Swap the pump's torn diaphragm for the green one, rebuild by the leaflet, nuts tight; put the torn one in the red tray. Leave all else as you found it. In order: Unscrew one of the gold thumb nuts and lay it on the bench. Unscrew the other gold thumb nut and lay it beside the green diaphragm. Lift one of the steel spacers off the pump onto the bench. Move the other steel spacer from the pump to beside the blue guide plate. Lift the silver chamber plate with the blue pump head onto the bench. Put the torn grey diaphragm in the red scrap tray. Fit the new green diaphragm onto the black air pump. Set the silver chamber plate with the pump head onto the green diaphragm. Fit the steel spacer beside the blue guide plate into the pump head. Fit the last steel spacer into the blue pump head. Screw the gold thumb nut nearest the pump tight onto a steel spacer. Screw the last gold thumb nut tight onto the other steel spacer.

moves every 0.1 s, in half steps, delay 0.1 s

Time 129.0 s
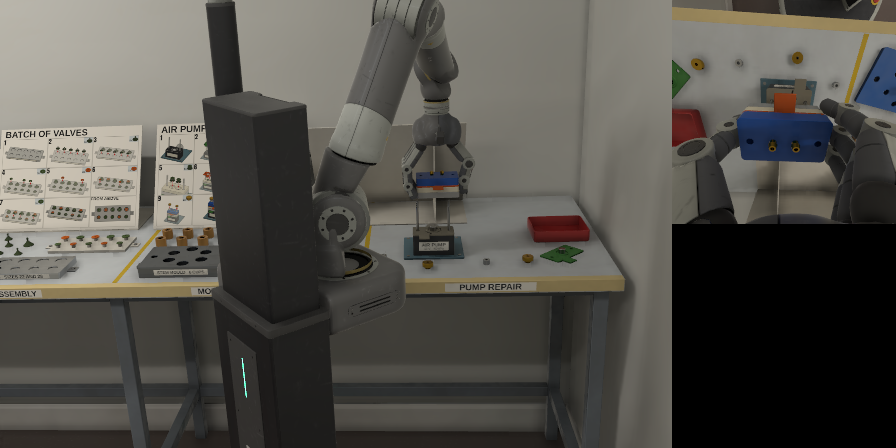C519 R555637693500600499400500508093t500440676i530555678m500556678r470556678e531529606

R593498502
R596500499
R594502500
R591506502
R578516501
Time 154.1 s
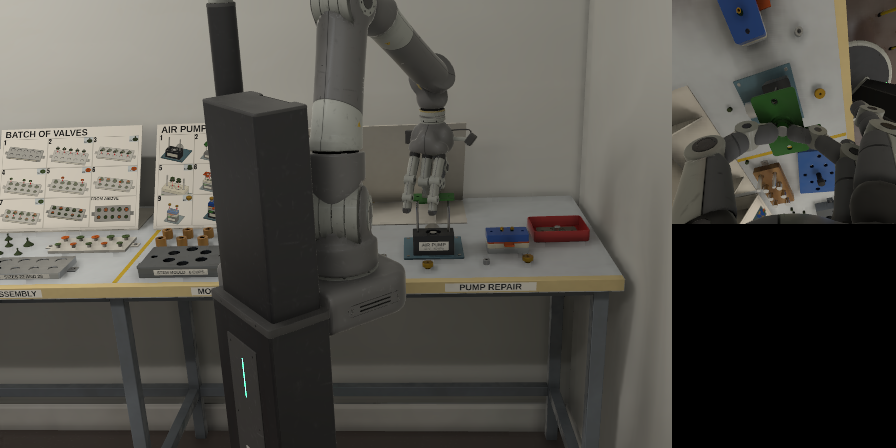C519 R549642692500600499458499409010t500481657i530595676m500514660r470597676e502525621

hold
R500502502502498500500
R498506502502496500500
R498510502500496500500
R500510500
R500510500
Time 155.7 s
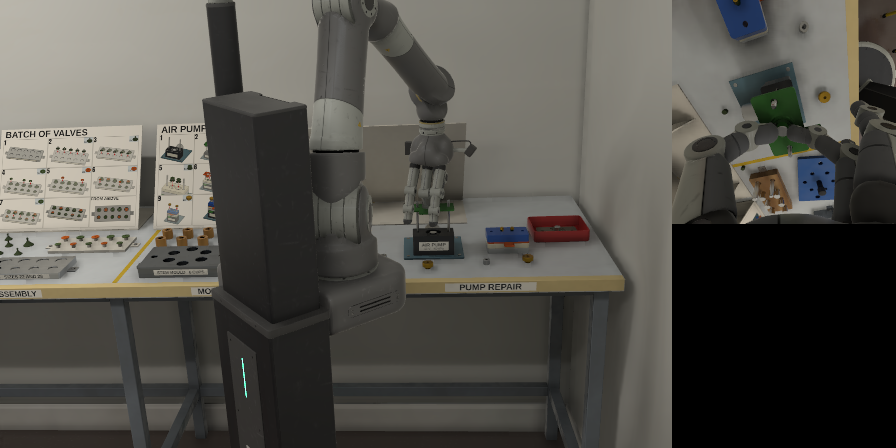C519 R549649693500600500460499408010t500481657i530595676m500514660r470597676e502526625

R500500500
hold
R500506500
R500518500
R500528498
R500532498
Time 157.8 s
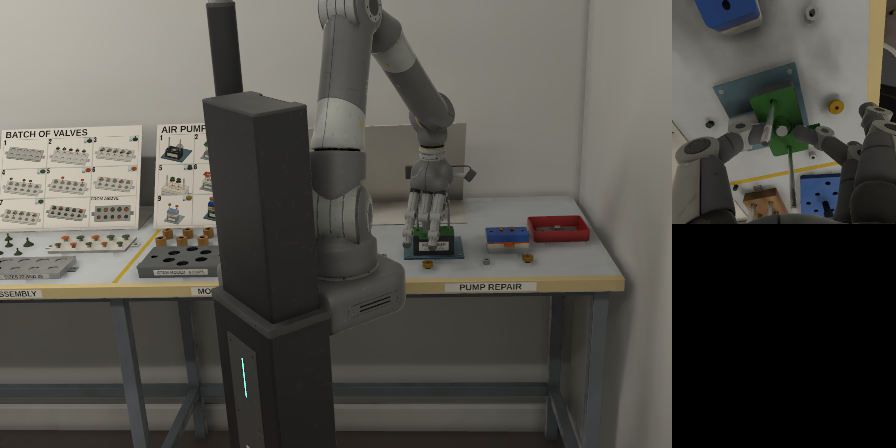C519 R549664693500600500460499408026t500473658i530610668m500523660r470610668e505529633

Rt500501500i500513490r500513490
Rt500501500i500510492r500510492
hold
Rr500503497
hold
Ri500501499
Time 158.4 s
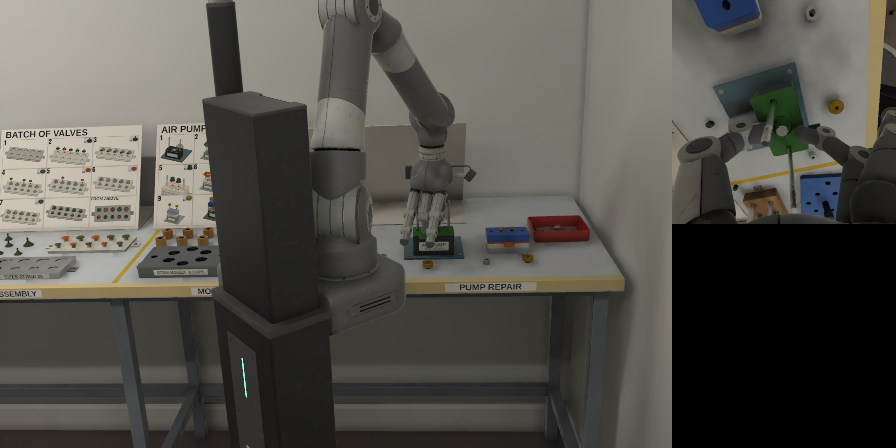C519 R549664693500600500460499408026t500474658i530624658m500523660r470624658e505529634

R500490500
R500476500
R500454500
R500434500
R500422500
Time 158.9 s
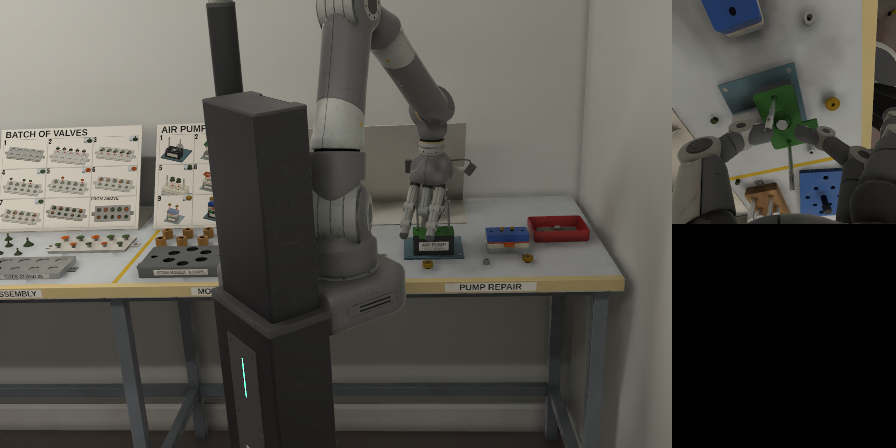C519 R549656693500600500460500408026t500474658i530624657m500523660r470624657e503527627

R502422500
R502434500
R500452500
R500472500
hold
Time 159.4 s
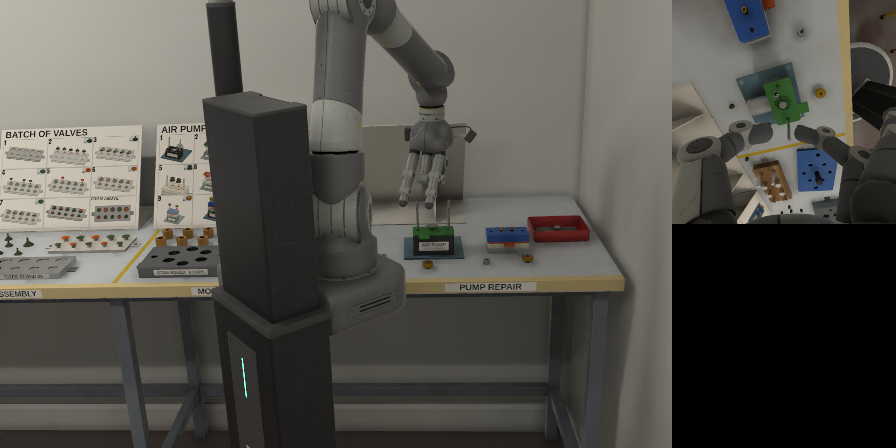C519 R549639693500600500460500408026t500474658i530624657m500523660r470625657e501524619

hold
hold
Rt500497504i500498502m500504504r500498502
Rt500483514i500490508m500519514r500490508
Rt500460521i500478516m500543520r500478516
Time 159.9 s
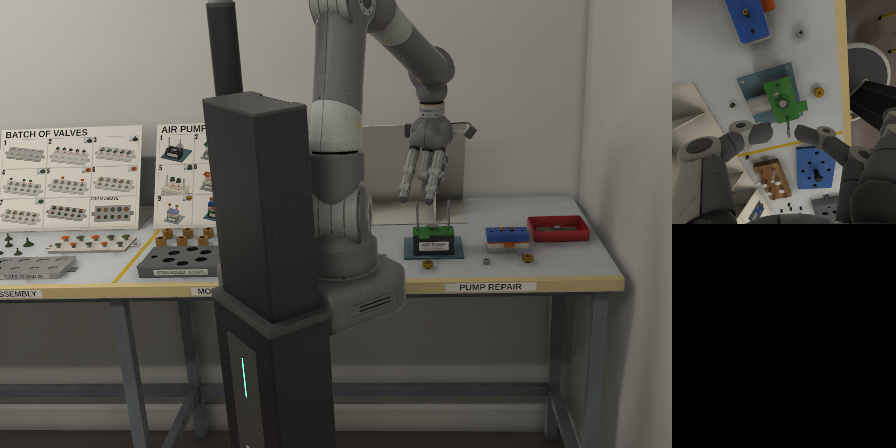C519 R549638693500600500460499408030t500472660i530623658m500526663r470623658e501524619

Rt500445515i500471518m500554514r500471518
R500498500t500454505i500476513m500546503r500476513
hold
Rt500485496
Rm500504499
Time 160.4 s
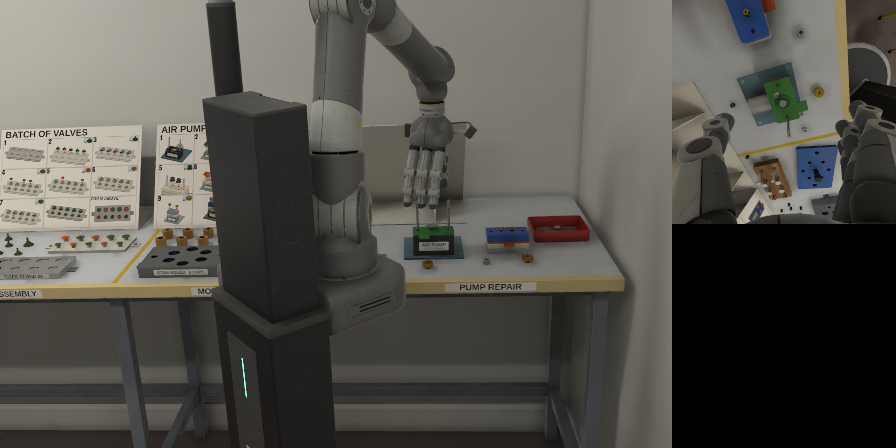C519 R549638693500600500460499408152t500413678i530592678m500588679r470592677e501524619

hold
R502496500500494500500
R504490500500486500500t500499500i500499500m500499500r500498500
R512490501500464500500t500510500i500490500m500490500r500490500
R520494500500434500500t500513500i500488500m500488500r500487500
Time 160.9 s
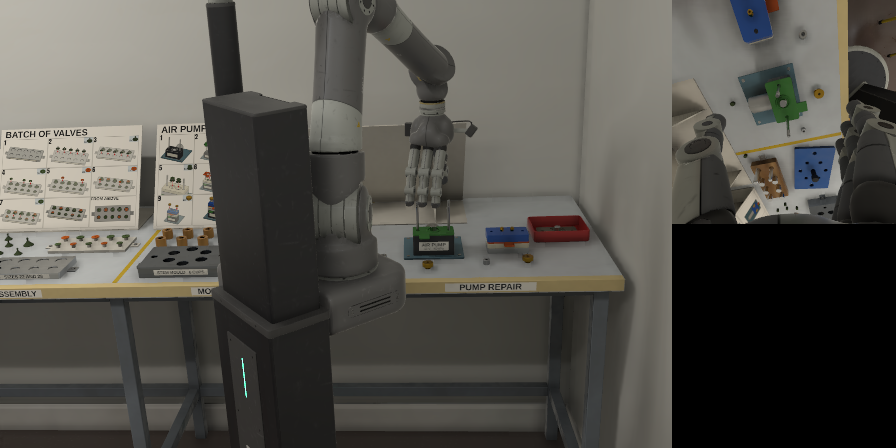C519 R550637693500600500469500405152t500408676i530590678m500590678r470589678e502524619

R526500500500418500500t500511500i500489500m500489500r500488500
R526500500500414500500t500508500i500489500m500489500r500488500
R528500500500412500500t500507500i500490500m500490500r500495500
R528500500500410502500t500506500i500496500m500496500r500495500
R528500500500408502500t500505500i500501500m500501500r500499500
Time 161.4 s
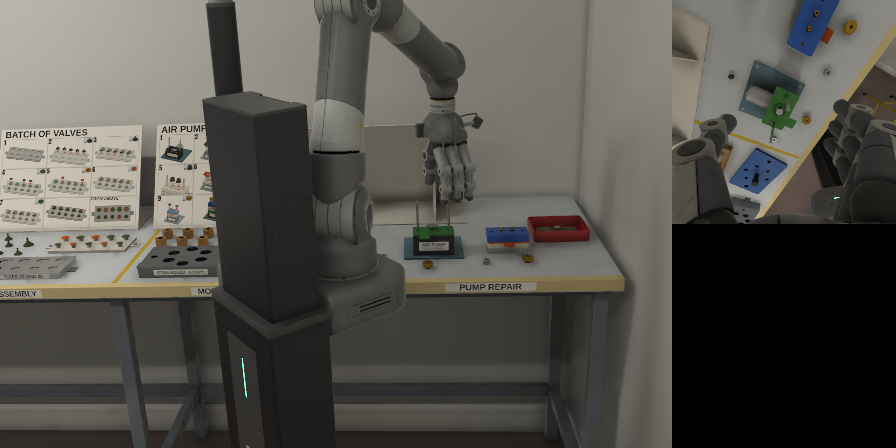C519 R557636693500600499546499411123t500424677i530571678m500571678r470572678e505525622

R528500502500408500500t500498500i500498500m500499500r500496500
R528500500500410500500t500500499m500497500r500498500
R526500502502410500500t500502499i500501500m500501500r500499500
R528500500502408500500t500507500i500498500m500498500r500496500
R528500500500408500500t500502500i500499500m500499500r500498500
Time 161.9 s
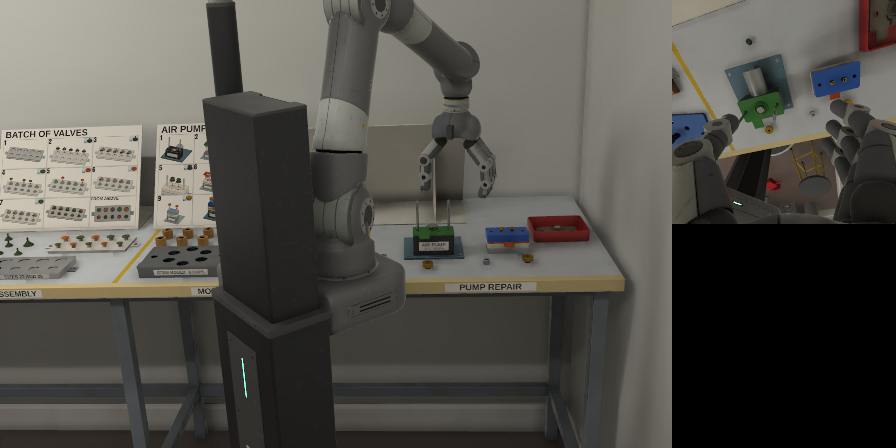C519 R564636693500600500598500479120t500427676i530570678m500571678r470569678e509526623

R528500502500408502500t500507501i500495500m500495500r500496500
R528500500500410502500t500501500i500499500m500499500r500501500
R528500500500410500500t500499500r500502500
R528500500502408500500t500498499
R528500500500408500500i500501500
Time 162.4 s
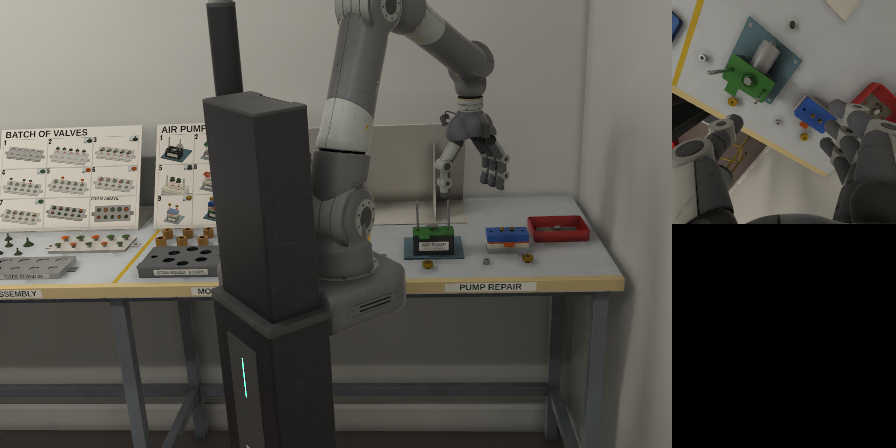C519 R572636693499600499578501562114t500430676i530568678m500568678r470568678e515528625

R528500500500410500500
R526500502500410500500
R528500502502408500500
R530500499502408500500
R530500499500410500500
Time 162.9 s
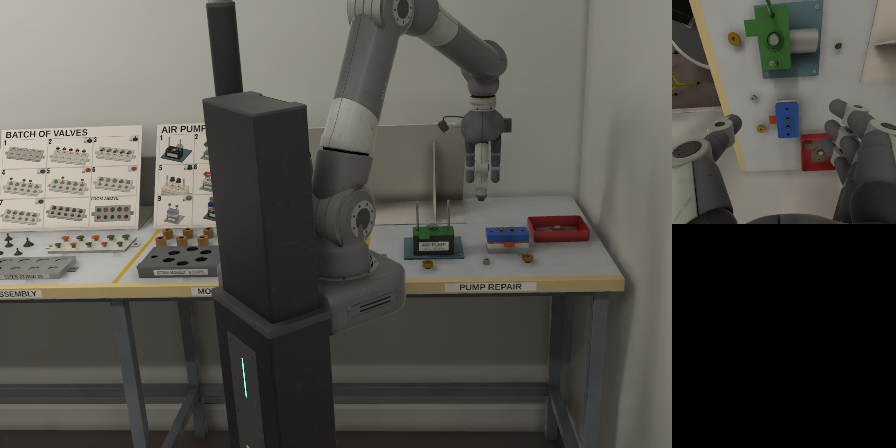C519 R580637694499600500501500600115t500430676i530568678m500568678r470568678e521529625

R528500502500410500500
R526502502500408500500
R528500500500406500500
R528504500500410500500
R526514500500418500500
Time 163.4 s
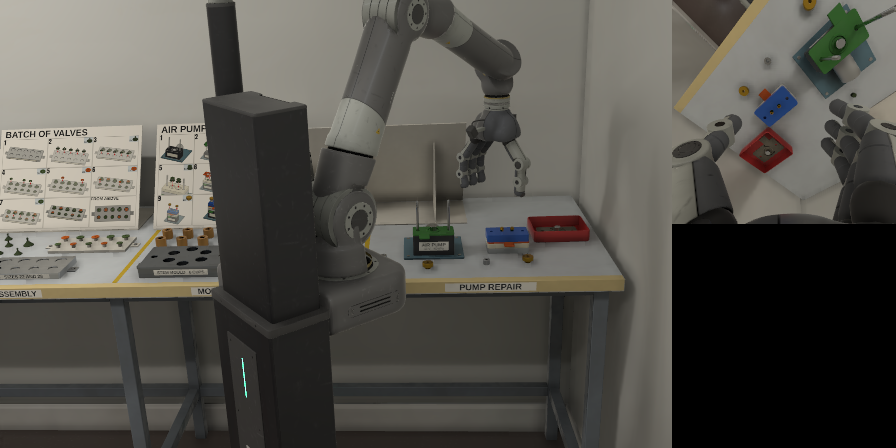C519 R588637694500600499423500564115t500430676i530568678m500568678r470568678e528532625

R522528500500428500500
R518542500502442500500
R512556501502458500500
R508568499500472500500
R504564500500482500500
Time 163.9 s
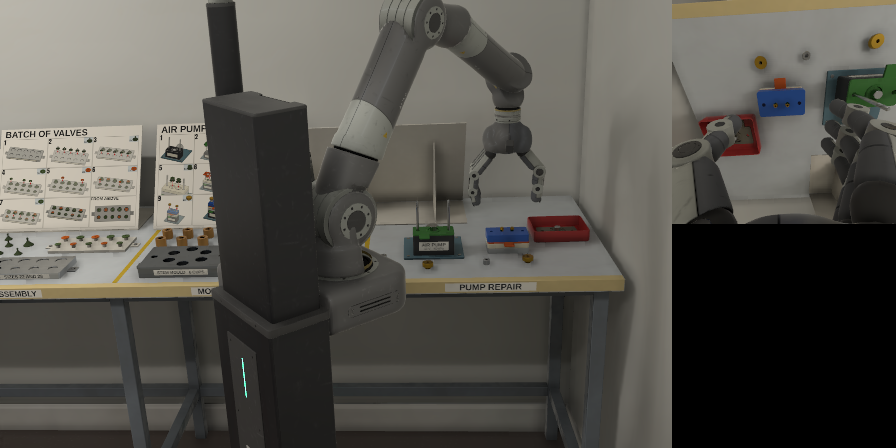C519 R593648694499600499401499513115t500430676i530568678m500568678r470568678e536536627

R502550500
R500530498
R500512498
hold
hold
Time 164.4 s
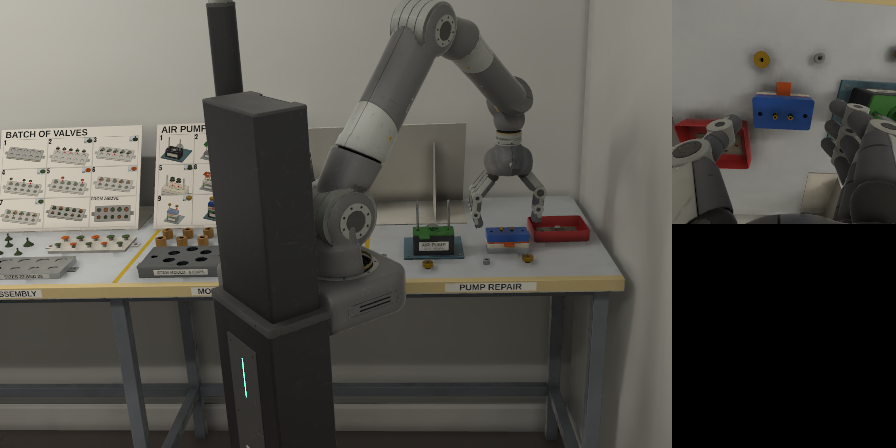C519 R593658694499600499400499508115t500430676i530568678m500568678r470568678e539538629

R502514500
R502532498
R502550498
R500556500
R500550500
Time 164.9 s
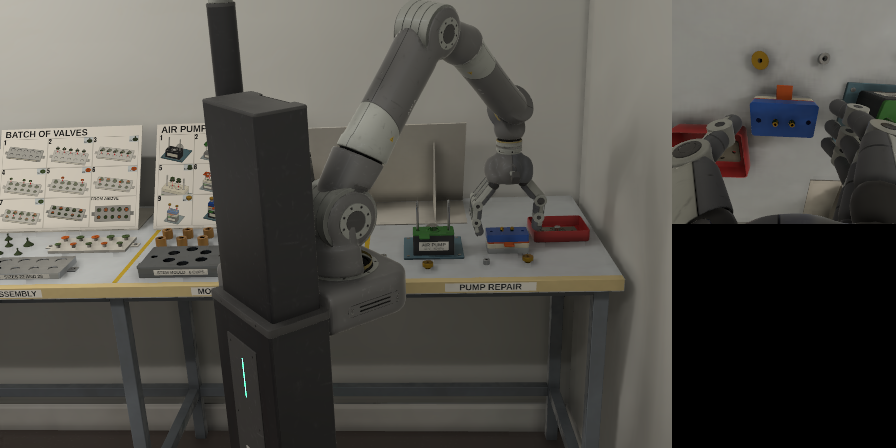C519 R593666693499600499400499508115t500430676i530568678m500568678r470568678e542542631

R500538500
R498528498
R498520500
R500510500
hold
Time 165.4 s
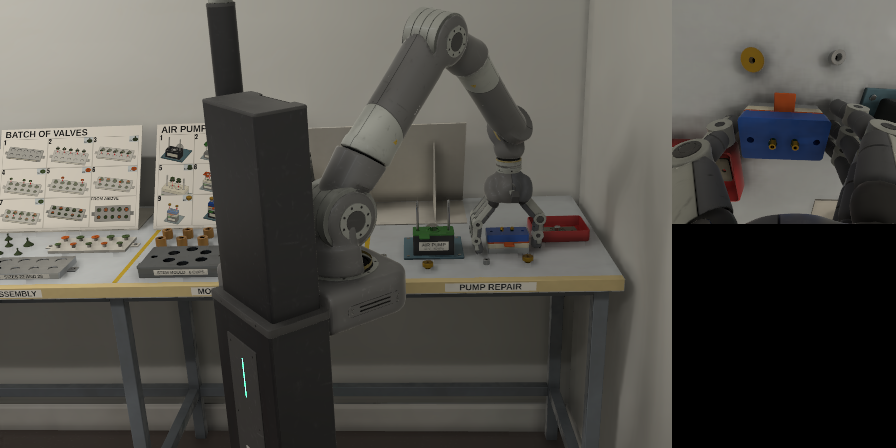C519 R593674693499600499400499508115t500430676i530568678m500568678r470568678e545544633

hold
Rt500505500i500496500m500497500r500496500
Rt500506500m500496500r500495500
Ri500495500m500496500r500495500
Ri500495500m500495500r500494500
Ri500495500m500495500r500494500
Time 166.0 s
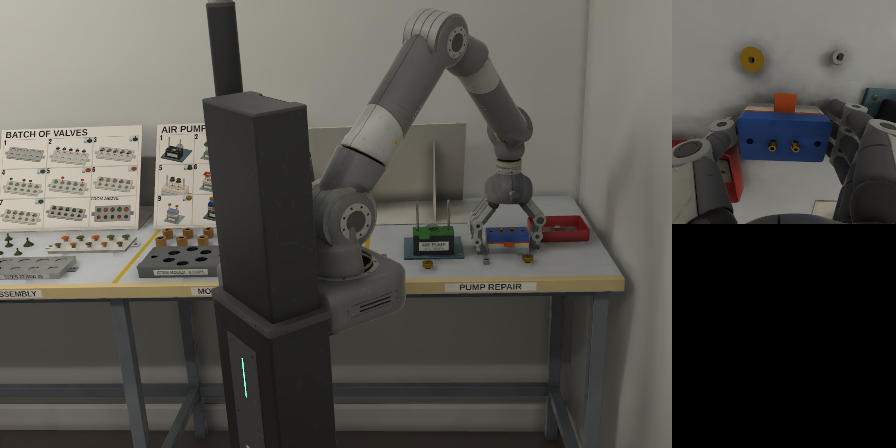C519 R593674693499600499400499508108t500434676i530564678m500565678r470564678e545544633

Rt500502500i500495500m500495500r500494500
Rt500503500i500495500m500495500r500494500
Rt500503500i500495500m500495500r500494500
Rt500504500i500495500m500495500r500494500
Rt500504500i500495500m500495500r500499500
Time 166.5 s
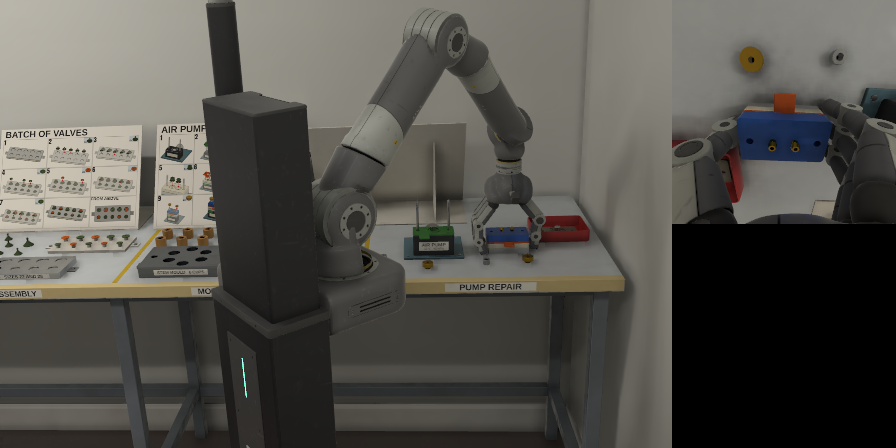C519 R593674693499600500400499508098t500437676i530557678m500559678r470557678e545544633

Rt500499500i500495500m500495500
Rt500499500i500501500m500495500
Rt500507500i500498500m500498500r500496500
Rt500514500i500495500m500495500r500493500
Rt500519500i500491500m500492500r500490500
hold
Rt500518500i500489500m500490500r500489500
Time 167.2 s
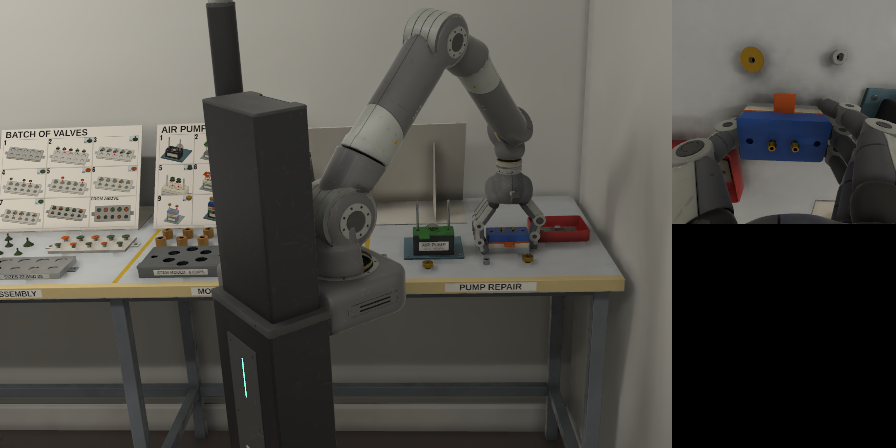C519 R593674693499600499400499508093t500440676i530555678m500555678r470555678e545544633

hold
Rt500518499
R500498500
R500486500
R500468500
R500442500
R500420500
R494414501
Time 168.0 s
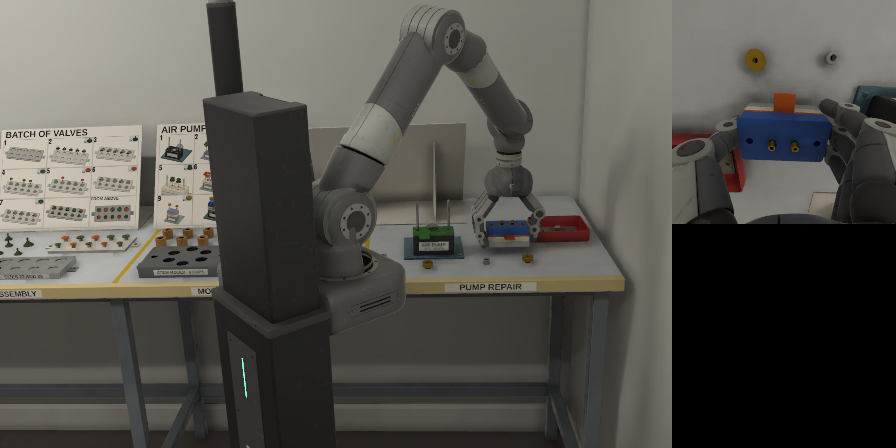C519 R593666693499600500400499508093t500440676i530555678m500555678r470555678e541540630

R488416501
R480424502
R472432500
R460442500
R452448498
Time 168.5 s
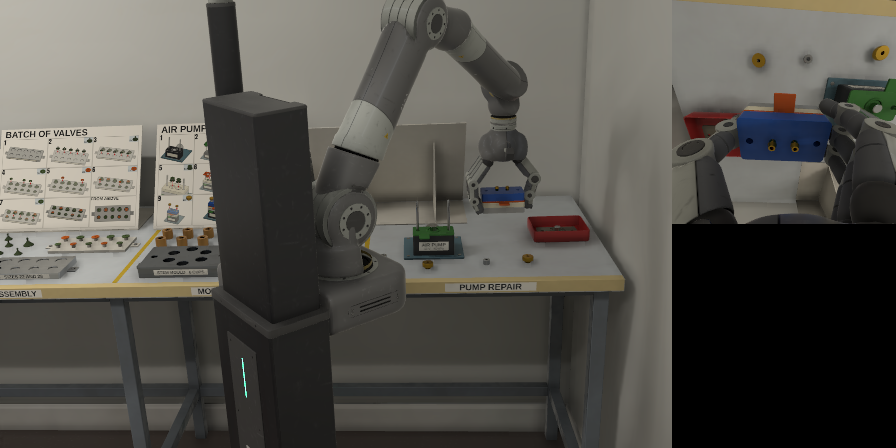C519 R588645694500600500400500508093t500440676i530555678m500555678r470555678e531533624

R440458499
R430466500
R422472501
R418478499
R414480500
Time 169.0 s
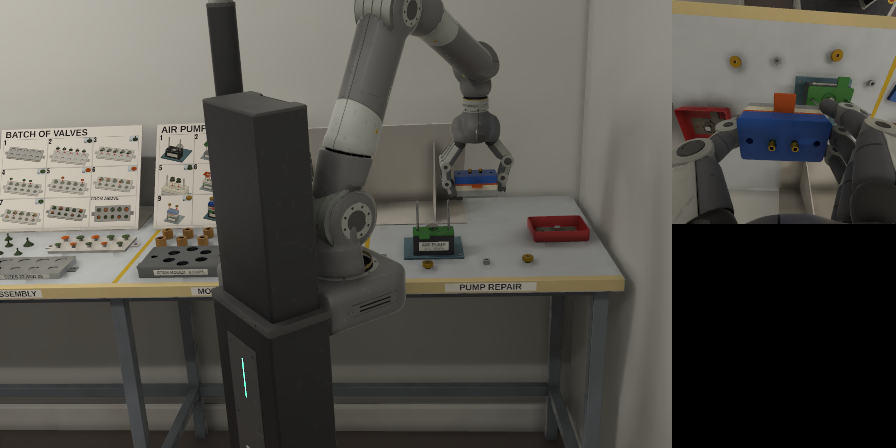C519 R570636693500600500400500508093t500440676i530555678m500555678r470555678e518526618

R414484500
R426496499
R442510499
R468520499
R486522499
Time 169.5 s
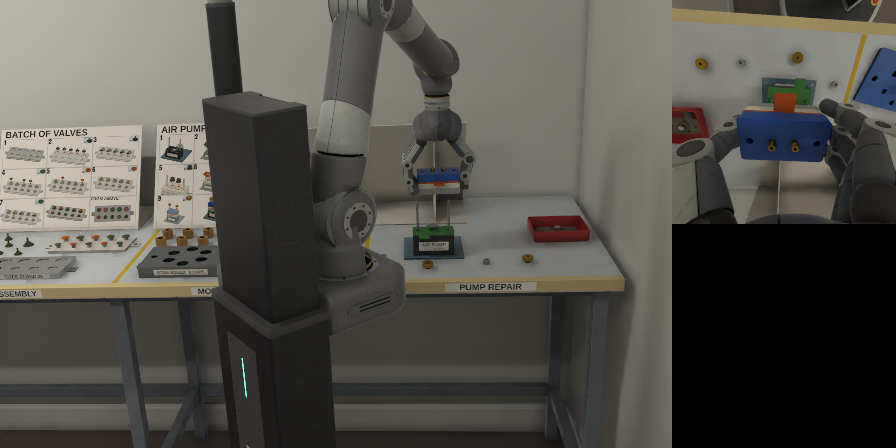C519 R550636693500600499400500508093t500440676i530555678m500555678r470555678e509524614

R498514500
hold
hold
hold
hold
R498498498
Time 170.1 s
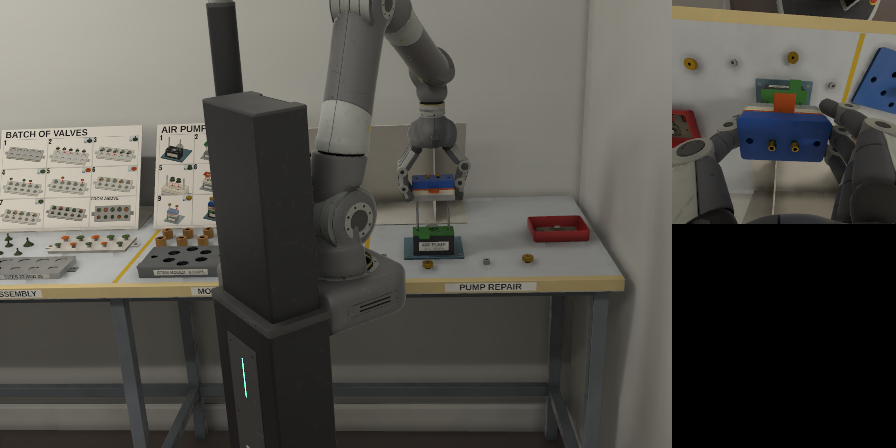C519 R549638693499600499400499508093t500440676i530555678m500555678r470555678e510524615

R498500496
R498502498
R500504500
R500504500
R500504498
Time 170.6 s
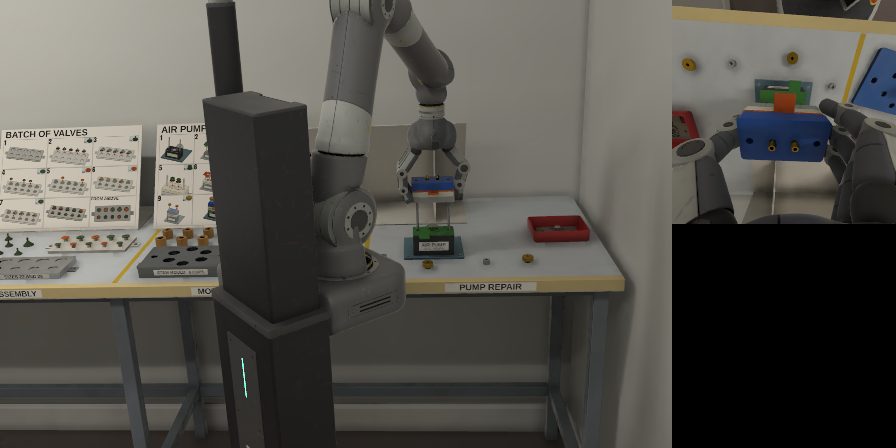C519 R549640693499600499400499508093t500440676i530555678m500555678r470555678e510524615

R500504498
R500506500
R500506500
R498508500
R498508498
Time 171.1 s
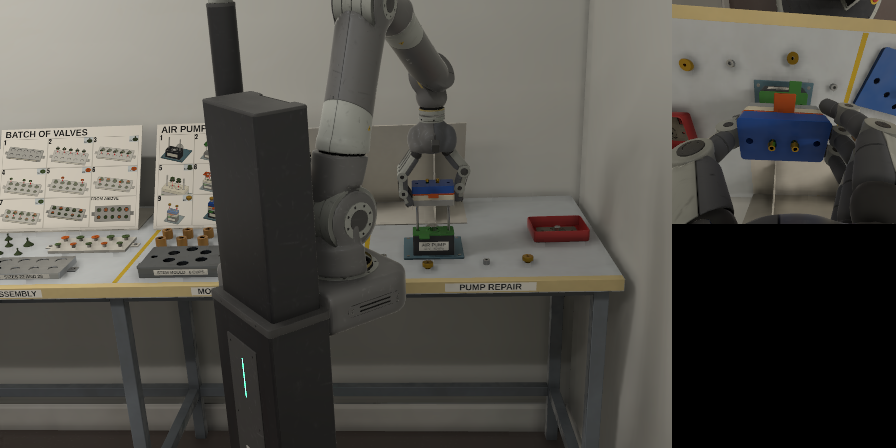C519 R549642693499600499400499508093t500440676i530555678m500555678r470555678e511525616

R500508498
R500506500
R500504500
R500504500
R500504500
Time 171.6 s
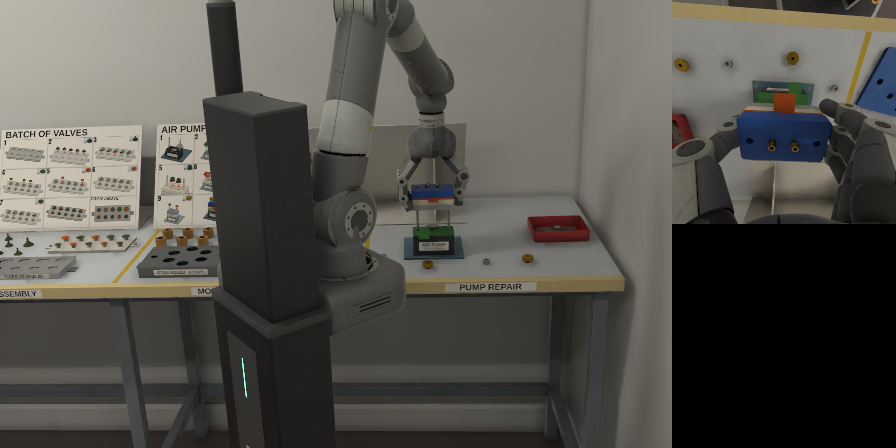C519 R549644693499600499400499508093t500440676i530555678m500555678r470555678e512525617

R500504500
R500504500
hold
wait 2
R500498498
R500502498500498500500
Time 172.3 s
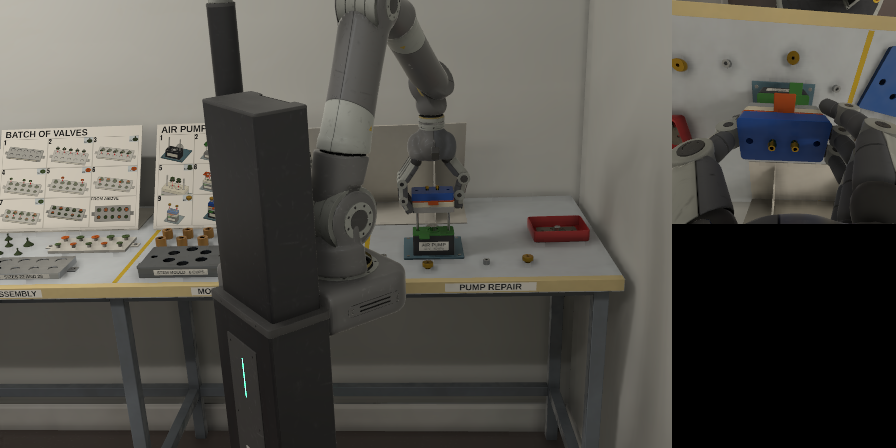C519 R549646693499600499400499508093t500440676i530555678m500555678r470555678e513525617

R500504500
R500506500
R500506500
R500506500
R500506500
